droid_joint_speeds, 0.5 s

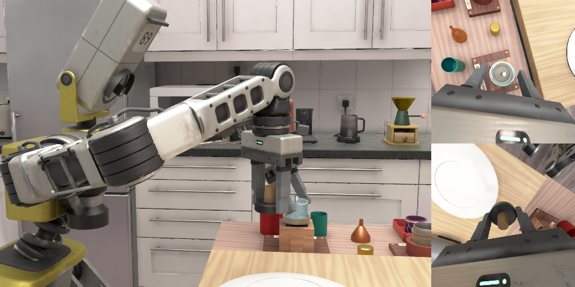R joints 106 32 -82 86 -77 107 -170, 466 -142 164, 0 0 -100, -74 67 0, 53. L joints 95 34 -80 110 -108 84 57, 492 67 108, 49 -17 -86, -33 -95 0, 66. Torso joints 223. Base. Camera 600 -1003 397, -26 96 -15, 97 26 -1

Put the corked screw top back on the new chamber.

[-0.01, -0.32, -0.01, -0.20, -0.02, -0.05, 0.15, 0.61, 0.19, 0.27, 0.15, 0.10, 0.29, 0.14, -0.16, 0.40, 0.002, 0.000, 0.000, 0.000]
